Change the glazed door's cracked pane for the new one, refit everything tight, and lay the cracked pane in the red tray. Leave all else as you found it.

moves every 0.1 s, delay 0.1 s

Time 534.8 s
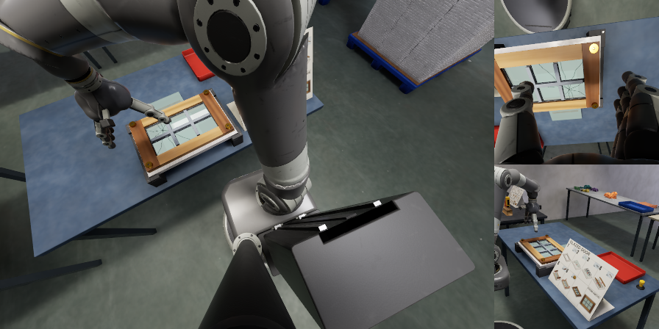C568 R408614333500600500406500465152t500408676i530590678m500590678r470590678e498522301 E479569

hold
R500498500
R500494500e500494500
R501488500e500487500
R501482500e500482500
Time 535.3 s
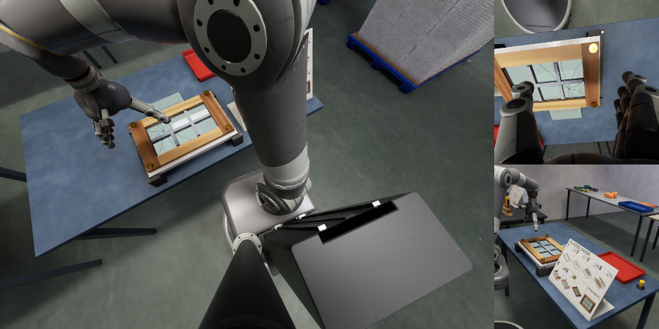C568 R408614333500600500406500465152t500408676i530590678m500590678r470590678e499521301 E479569

R500477500e500480500
R500475500e501479499
R500478500e500480500
R500480500e500480500
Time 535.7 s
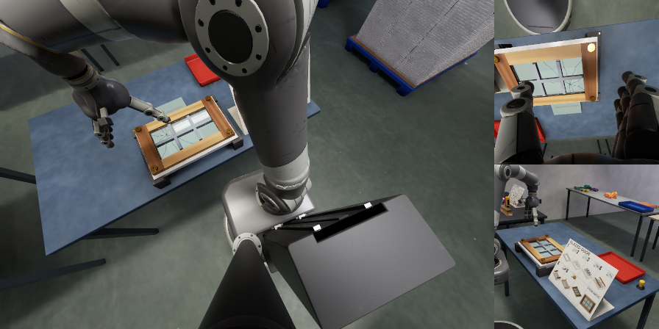C568 R408612333500600500406500465152t500408676i530590678m500590678r470590678e499521300 E479569

R500480501e500480500
R500480500e500480500
R500480500e500480500
R500480500e500480500
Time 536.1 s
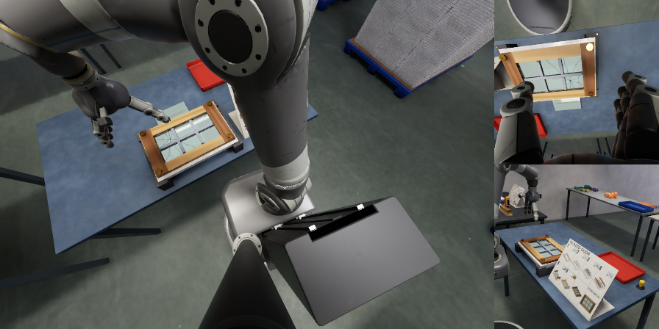C568 R408612333500600500406500465152t500408676i530590678m500590678r470590678e499521300 E479569

R500480500e500480500
R501480500e500480500
R501481500e500480500
R500481500e500480500
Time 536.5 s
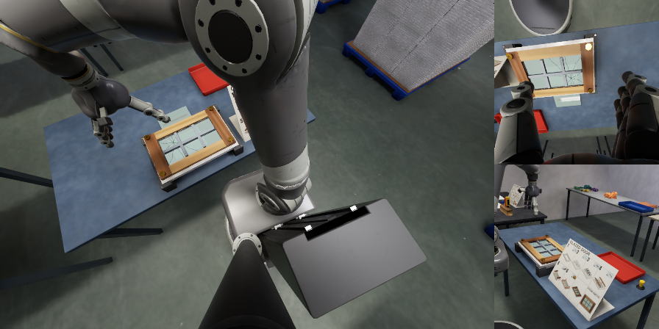C568 R408612333500600500406500465152t500408676i530590678m500590678r470590678e499521300 E479569

R500480500e500480500
R500480500e500480500
R500481501e500480501
R500485501e499480501
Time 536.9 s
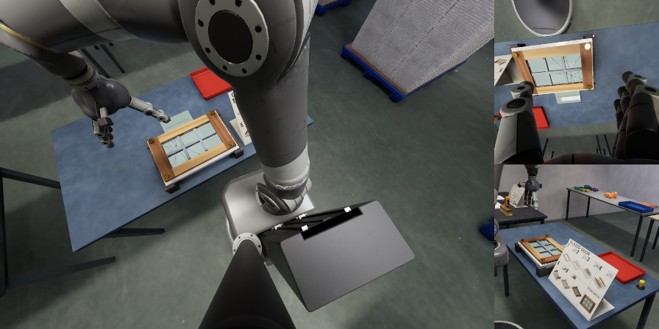C568 R408613333500600500406500465152t500408676i530590678m500590678r470590678e499521301 E479569

R500491500e499486501
hold
hold
hold
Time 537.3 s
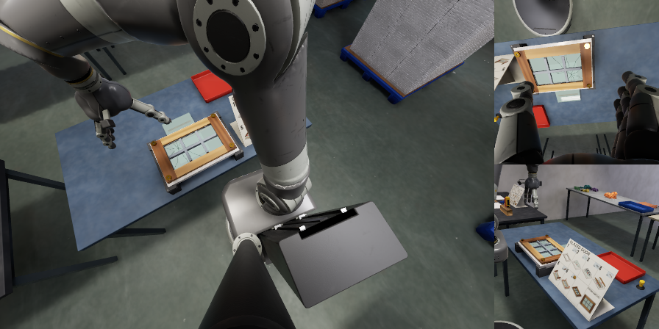C568 R408614333500600500406500465152t500408676i530590678m500590678r470590678e498522301 E479569

hold
hold
R503494503500501500500
R506492506500505500500
R513504513500516500500
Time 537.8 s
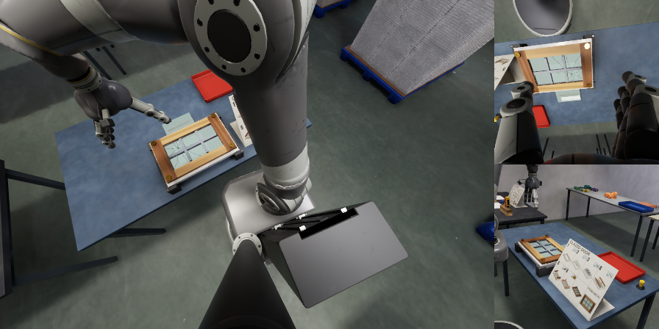C568 R409612334500600500406500467152t500408676i530590678m500590678r470590678e500521300 E479569

R518521520500527500500
R521532524500532500500
R523535525500532500500
R520530521500528500500
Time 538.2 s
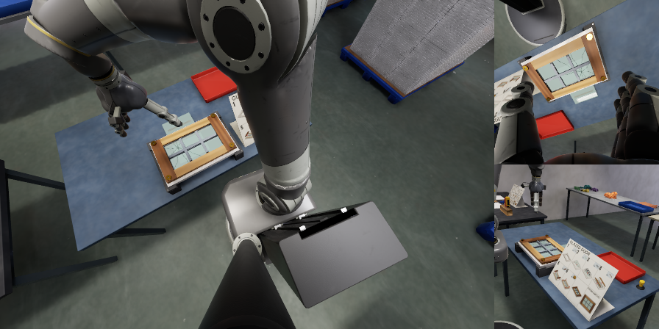C568 R417623343500600500400500508152t500408676i530590678m500590678r470590678e501521302 E479569

R514524515500521500500
R508521509500511500500
R504519504
R502511501
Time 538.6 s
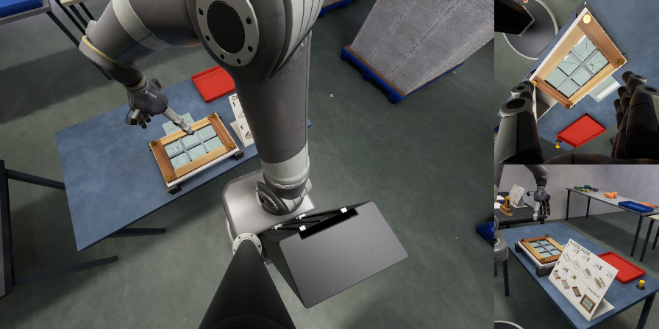C568 R423634349500600500406501534152t500408676i530590678m500590678r470590678e499522305 E479569

R501504500
hold
hold
E509497
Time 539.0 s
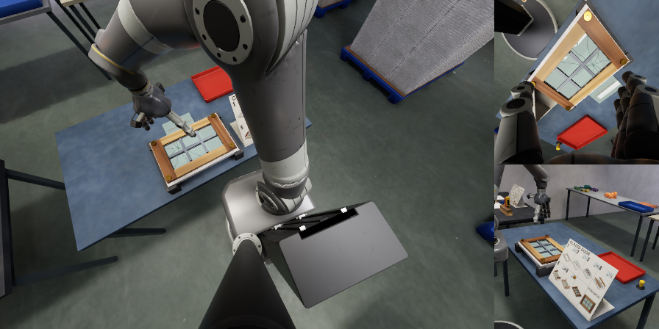C568 R423636349500600500406500533152t500408676i530590678m500590678r470590678e499522305 E479569

E532488
E564477
E591467
E602464
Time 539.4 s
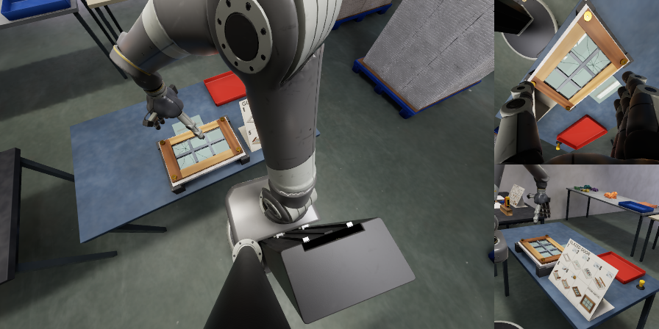C564 R442636359500600500413500549152t500408676i530590678m500590678r470590678e510523302 E489565

E592467
E563477
hold
hold
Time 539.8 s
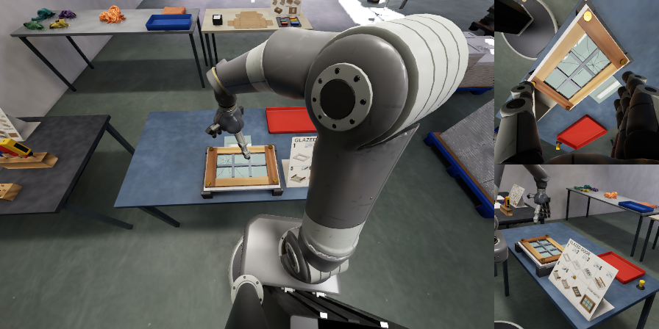C557 R489638368500600500436500577152t500408676i530590678m500590678r470590678e531524291 E510558

hold
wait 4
Ri500504499r500504499
Ri500514494r500514494
Ri500522488r500522488
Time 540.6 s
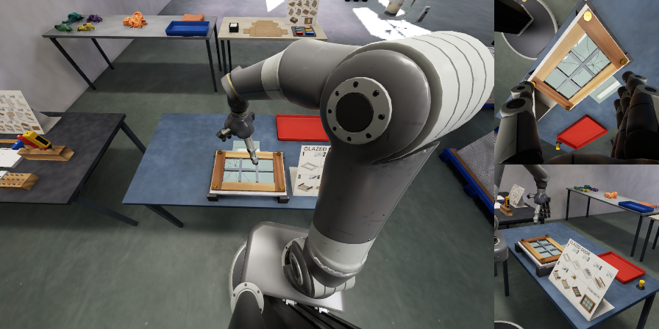C556 R493638368500600500438500579152t500408676i530593677m500590678r470593677e533525290 E511557

Ri500521487r500521487
Ri500516489r500516489
Ri500514489r500514489
Ri500510492r500510492
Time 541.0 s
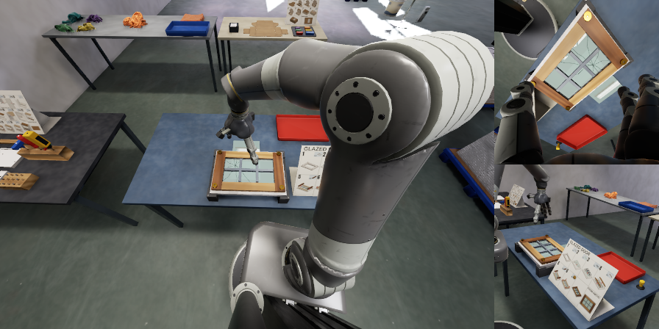C556 R493638368500600500438500579152t500407676i530616664m500590678r470616664e533525290 E511557

hold
R500499500t500502500m500499500
R500492501t500510500m500490500
R499482502501501500500t500512500m500488500
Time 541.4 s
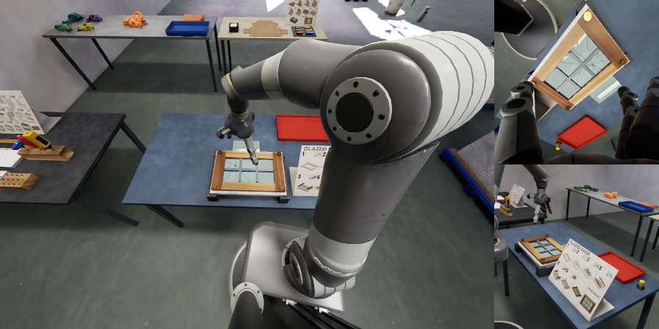C556 R493637368500600500438500579152t500409676i530625657m500589678r470625657e533524289 E511557

R494482505501508500500t500511499m500489499
R489490510500518500500t500509499m500490499
R488500513499526500500t500507500m500489500
R489507512499532500500t500507500m500488500
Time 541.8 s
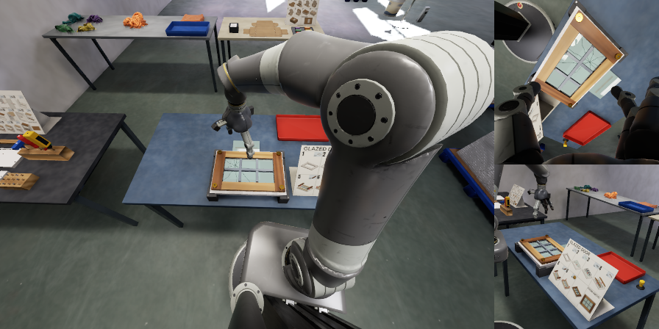C556 R489631372500600500455500589128t500422676i530625657m500573678r470625657e531525291 E511557

R488512511500535500500t500507500m500488500
R486516513501535500500t500507500m500488500
R485518515501535500500t500507500m500488500
R485518515501535500500t500508499m500488500
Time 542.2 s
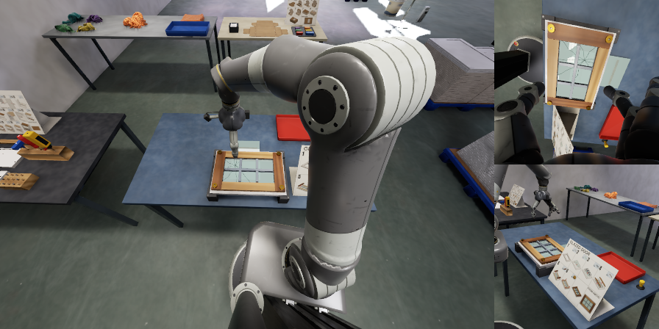C556 R484638377501600500507500600105t500430676i530625657m500559678r470625657e526529299 E511557

R485518515501535501500t500509500m500488500
R485517515501535501500t500509500m500488500
R485518515501535500500t500510500m500488500
R484518515501535500500t500510500m500488500
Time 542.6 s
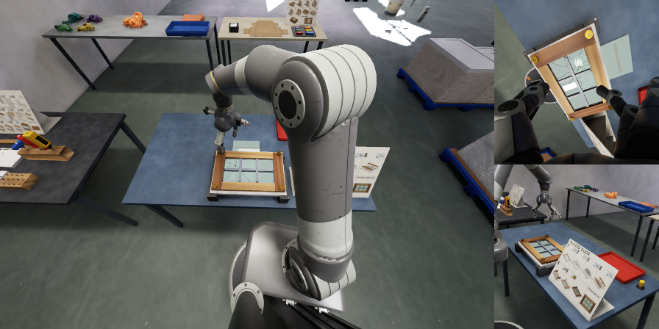C556 R477646384500600500559500581082t500439676i530625657m500544678r470625657e519535307 E511557

R484518515501535501500t500510500m500488500
R485518515501535501500t500510500m500495500
R486517515500535500500t500511500m500495500
R485517515500535500500t500512500
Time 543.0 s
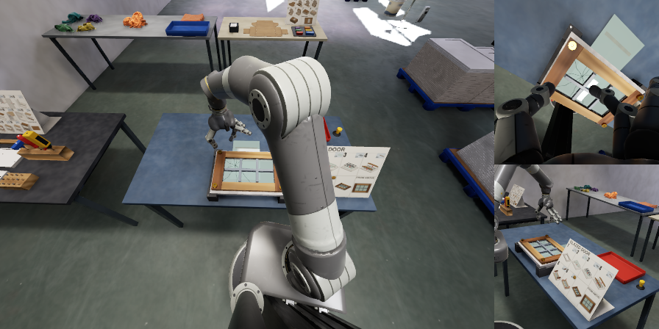C556 R470654391500600500593500537059t500450676i530625657m500533678r470625657e510543314 E511557

R484518515501535500500t500512500
R485518515501535500500t500512500
R487517514501535500500t500505499i500498501m500491498r500498501
R489516512501535500500t500502500i500500499m500499500r500499500
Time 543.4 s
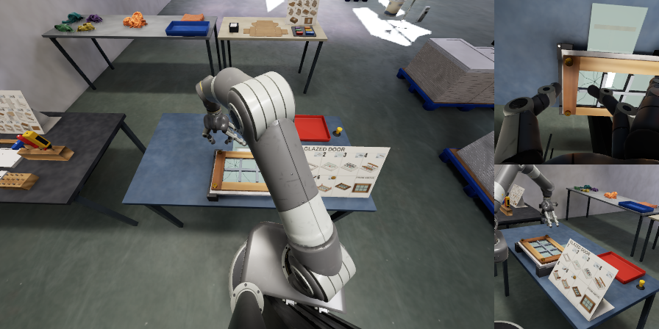C556 R464662398500600499599499483044t500463676i530625657m500530678r470625657e501552319 E511557

R490523509501527501500t500503500i500501499m500502501r500501499
R491535508501515501500m500504501
R495537506501507500500
R499530502
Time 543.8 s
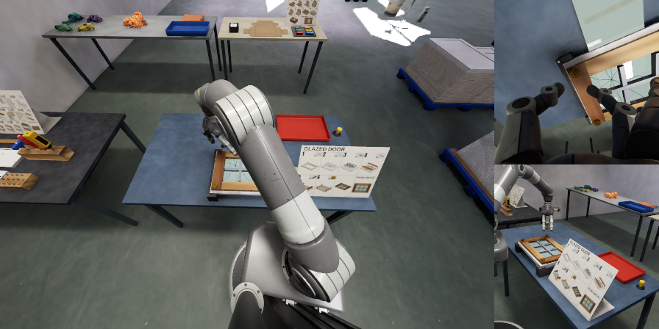C556 R459674402500600499587499450040t500466676i530625656m500530678r470625656e494561323 E511557

R500517500
hold
hold
R501506499
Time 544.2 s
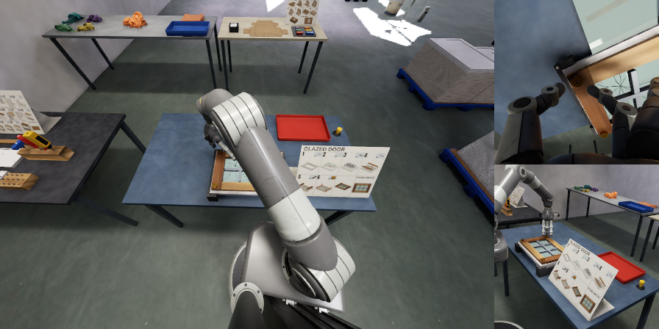C556 R459681403500600500586500449040t500467676i530625656m500530678r470625656e494563324 E511557

R502512499
R502515500
R501513500
R501507500
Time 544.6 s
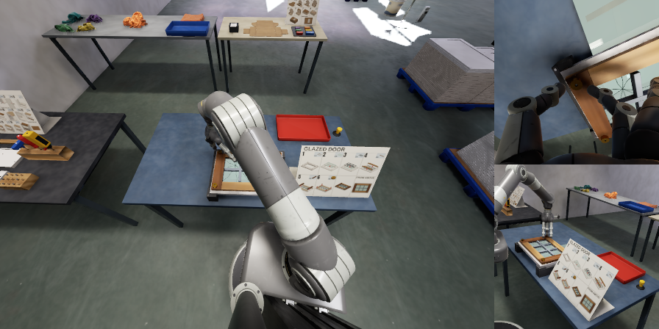C556 R460686402500600500586500449040t500467676i530625656m500530678r470625656e493565325 E511557

hold
hold
hold
R500500500
R500502500
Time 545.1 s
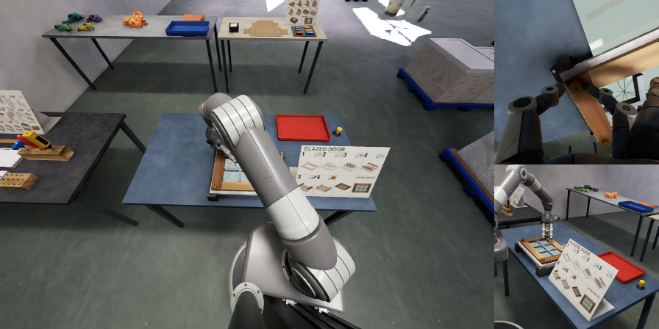C556 R460687403500600500586500449040t500467676i530625656m500530678r470625656e493565326 E511557

R500505500
R500506500
R500506500
R500505500
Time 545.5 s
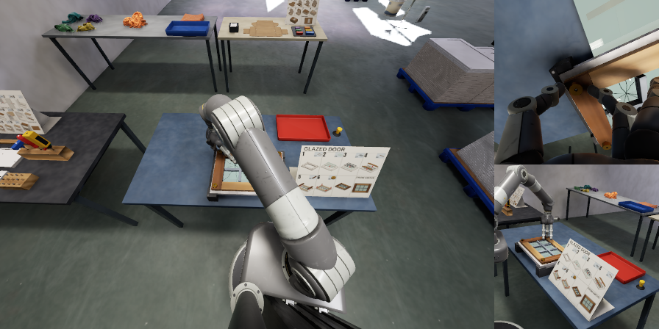C556 R460689403500600500586500449040t500467676i530625656m500530678r470625656e493567326 E511557

R500500500
Rm500501501
hold
hold
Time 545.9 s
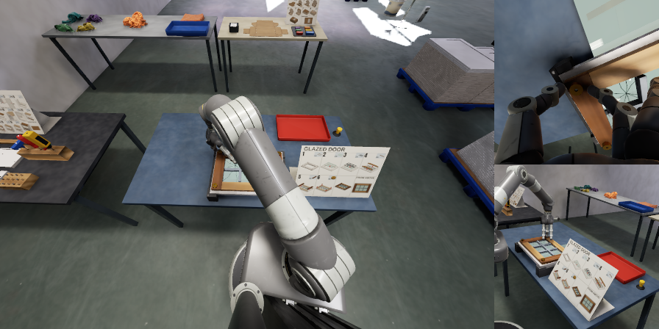C556 R460689403500600500586500449040t500467676i530625656m500530678r470625656e492566326 E511557

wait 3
R500500500
R500499500t500502500m500499500
Rt500510500m500490500
Rt500512500m500488500
Rt500512500m500488500
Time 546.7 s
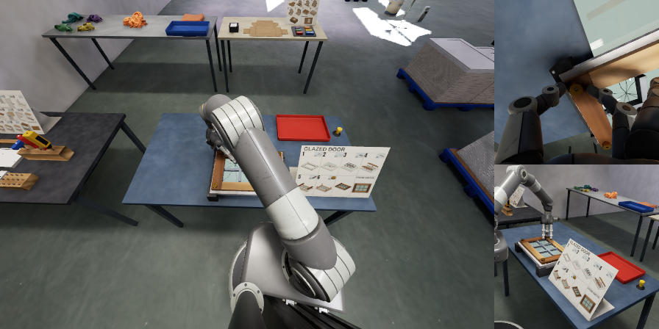C556 R460689403500600500586500449031t500472676i530625656m500525678r470625656e493566326 E511557

Rt500505499i500498502m500494498r500498502
Rt500511495i500493506m500484493r500493506
Rt500518492i500493506m500473487r500493506
Rt500520491i500492506m500470486r500492506
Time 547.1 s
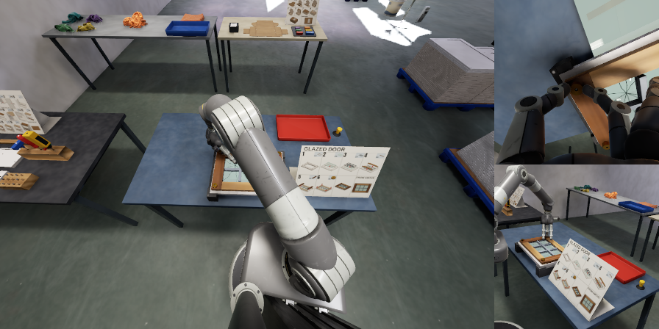C556 R460689403500600500586500449019t500477676i530621660m500519678r470621660e493566326 E511557

R500499499500499501500t500520492i500492506m500470486r500492506
R500499499500483501500i500492506r500492506
R500499500500461500500i500492505r500492505
R500499500500450500500i500492505r500492505
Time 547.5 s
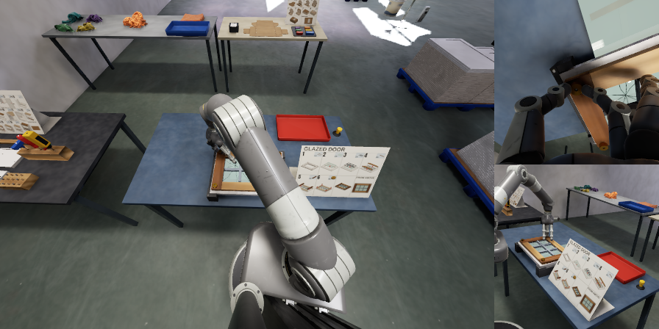C556 R460689403499600500595501467017t500478675i530612667m500519677r470612667e495566328 E511557

R500499499500447500500i500492505r500492505
R501499499500446500500i500492505r500492505
R501499499500447500500i500492505r500492505
R501499499500447500500
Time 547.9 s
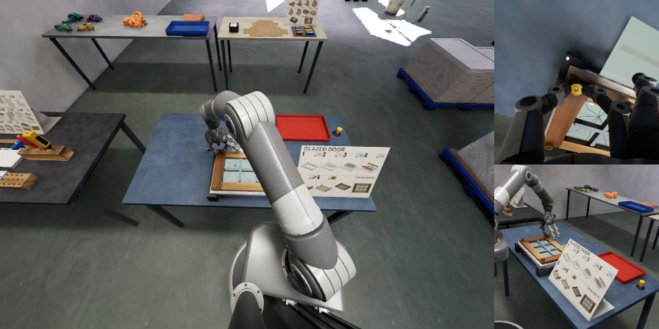C556 R460689403500600500588500548017t500478675i530602673m500519677r470602673e502565331 E511557

R501499499500447500500
R501499499500447500500
R501500499500447500500
R501500499500447500500
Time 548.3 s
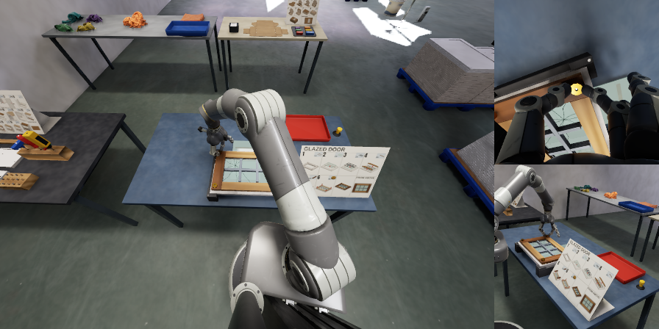C556 R460689403500600500524500597017t500479675i530598675m500519677r470598675e508566335 E511557

R501499500500447500500
R501499500500448500500
R501500500500449500500e515505509
R501500500500449500500
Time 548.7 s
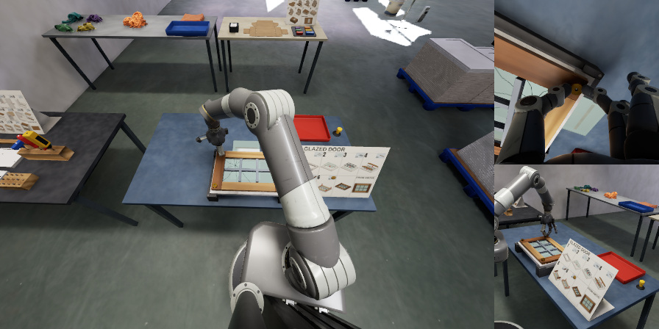C556 R459689403500600500445500584017t500479675i530598676m500519677r470598676e514568338 E511557

R501500500500449500500
R501500500500450500500
R501499500500450500500
R501500500500449500500
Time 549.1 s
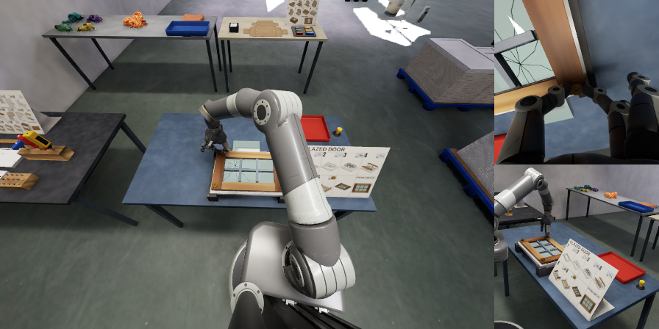C556 R460689403500600500402500519017t500479675i530598676m500519677r470598676e519570341 E511557

R501500500500449500500
R501500500500450500500e514509508
R501500500500451500500
R501500500500451501500t500514495m500478491
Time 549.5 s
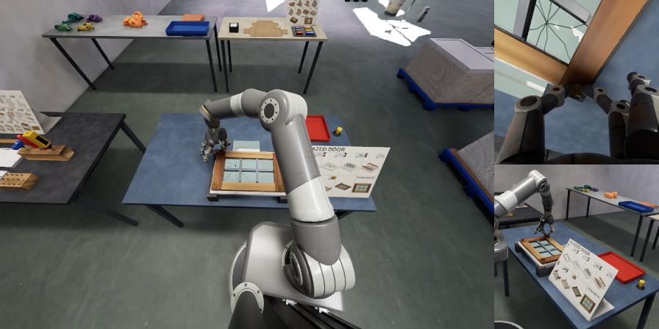C556 R460689403500600500417500444017t500479675i530598676m500519677r470598676e524573344 E511557

R500500500500452500500t500504499m500493498e512508506
R500500500500457500500t500499500m500501500
R500501500500492500500t500498500m500502500e496498498
R500501499500532500500t500497500m500502500e477484487
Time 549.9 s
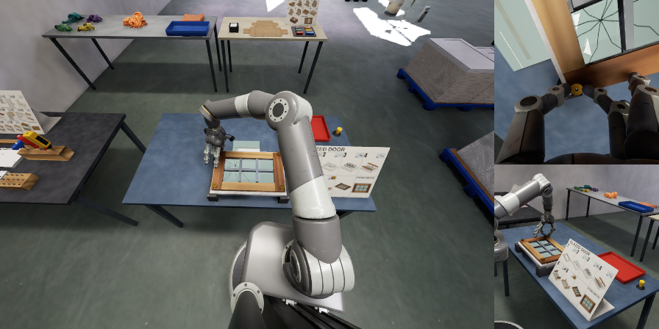C556 R459689403500600500467500406021t500478676i530598676m500521678r470598676e526575345 E511557

R500500499500549500500t500496500m500502500e469480482
R499499500500552500500m500503499
R500499500500552500500t500498499
R501499501500551500500t500499500i500511494m500502500r500511494
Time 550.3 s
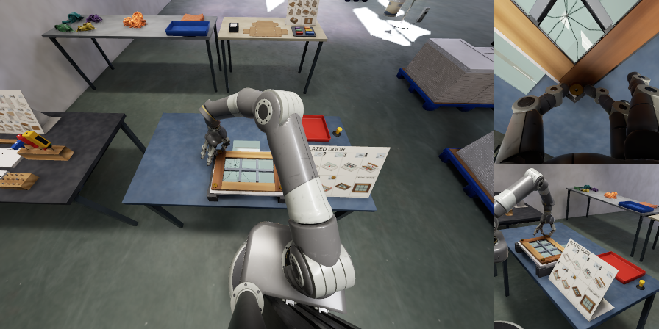C556 R460689403500600500412500452027t500474676i530598676m500524678r470598676e516569339 E511557

R500499500500550500500t500499500i500515491r500515491
R500500499500550500500i500518488r500518488
R500500500500551500500t500499500i500515489r500515489
R501500500499552500500i500511492r500511492
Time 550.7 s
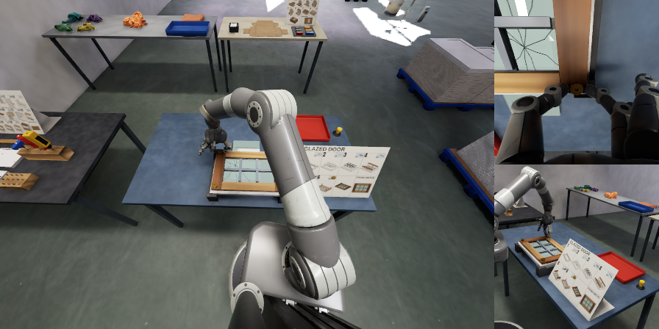C556 R460689403500600500404500529029t500473675i530614666m500526678r470614666e511567336 E511557

R500499500499553500500i500507494r500507494
R500500500500553500500i500504496r500504496
R500500499500553500500
R500500499500553500500i500504496r500504496
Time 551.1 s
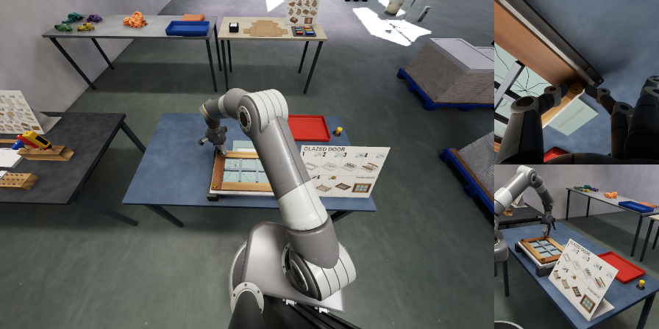C556 R460689403499600500457500591030t500472675i530621660m500526678r470621660e505566333 E511557

R500500500500553500500
R500500500500553500500
R500500500500552500500
R500499500500552500500
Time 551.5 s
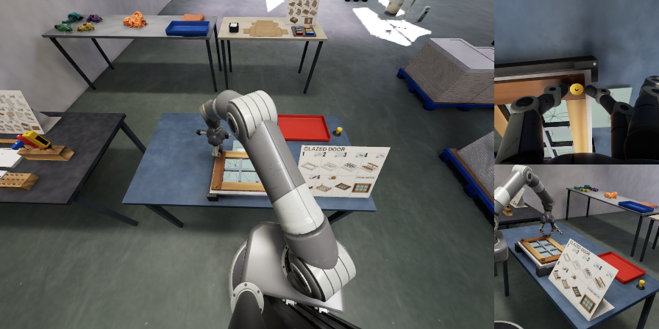C556 R460689403499600500539500592030t500472675i530621660m500526678r470621660e498565329 E511557

R500500500499553500500
R500500500499553500500
R500500500500553499500
R501500499500553499500i500504496r500504496
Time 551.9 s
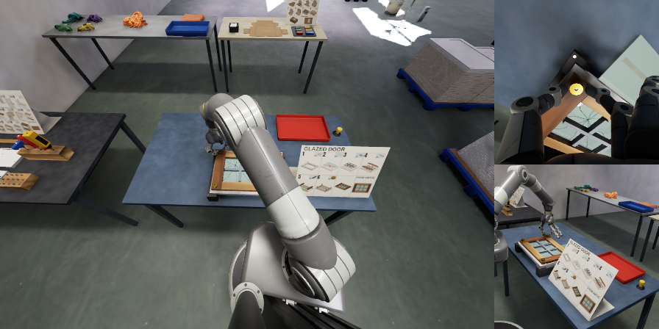C556 R460689403499600499594501534030t500472675i530621660m500526678r470621660e491567325 E511557

R500500499500553500500t500504500m500496500
R500500500500552500500
R500500500500538499500i500504496m500496500r500504496
R500500500500516499500t500504500m500496500
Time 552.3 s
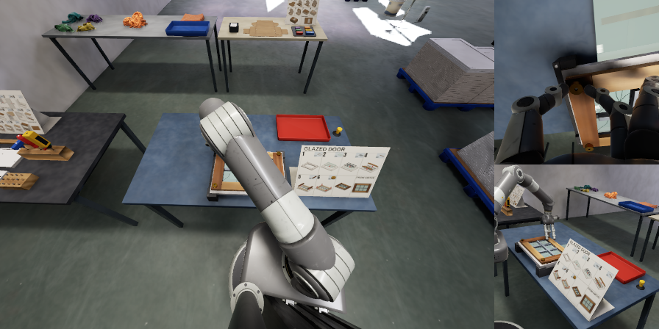C556 R460689403499600499590501456024t500475675i530620661m500523678r470620661e485569322 E511557

Rt500499500m500496500
Rt500503499i500504496m500493498r500504496
Rt500511496i500501499m500482493r500501499
R500500500500486500500t500519493i500497502m500472487r500497502
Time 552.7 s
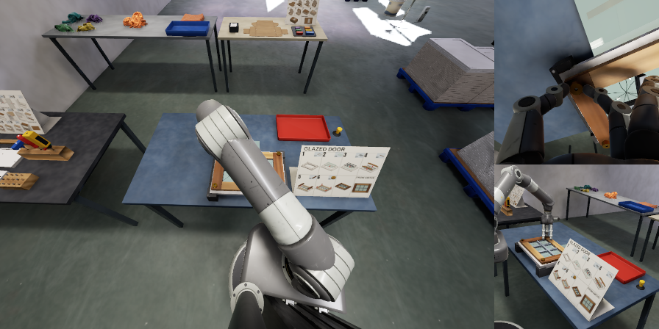C556 R460689403500600499586500450022t500476675i530619662m500520678r470619662e484569322 E511557

R500500500500463500500i500494504m500474488r500494505
R501499500500450501500i500494504r500494504
R501499500500447501500t500516494i500497502m500475489r500496503
R500500500501446500500m500476489r500497502
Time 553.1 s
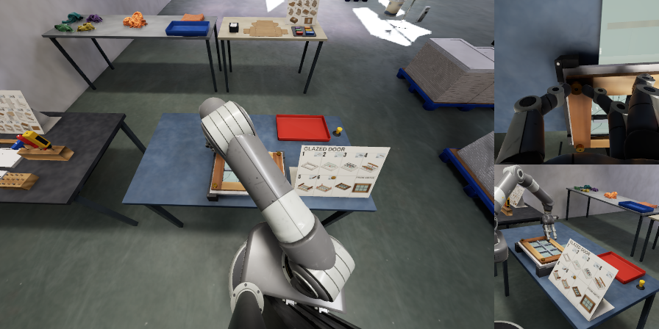C556 R460689403499600499600501506018t500478675i530607671m500519677r470611668e491567325 E511557

R500499500501447500500i500502499m500476490r500495503
R500499500500447500500t500515494r500497502
R500500500500447500500r500497502
R500500500500447500500i500501499m500477490r500497502
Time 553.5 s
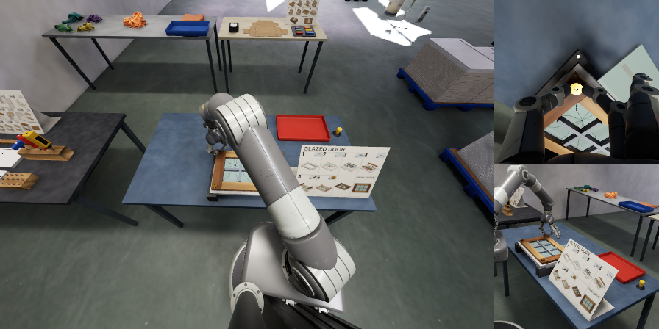C556 R460689403500600500563500578018t500478675i530607671m500519677r470607671e497565329 E511557

R500500500500447500500t500515495r500498501
R500500500500447500500
R501499499500447500500
R501500499500447500500r500498501
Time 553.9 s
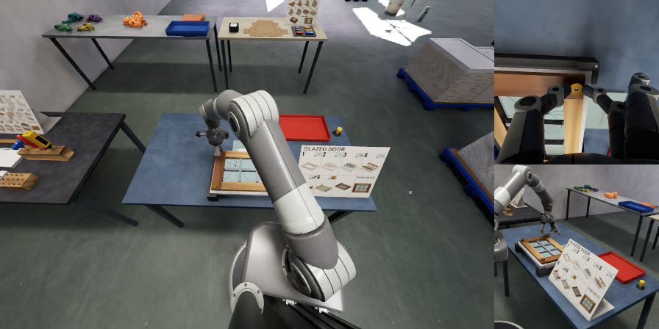C556 R460688403500600500484500599018t500478675i530603673m500519677r470605672e504565332 E511557

R500500500499447500500
R500500500499447500500t500514495m500476490r500497502
R501500499500447500500
R501500499500448501500
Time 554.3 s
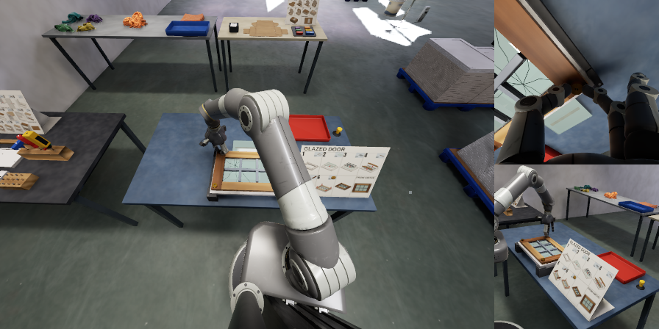C556 R460688403500600500416500555018t500479675i530603673m500520677r470603673e510567336 E511557

R501500499500449501500r500500499
R501500499500449500500
R501500499500449500500r500500499
R501500499500450500500r500496502
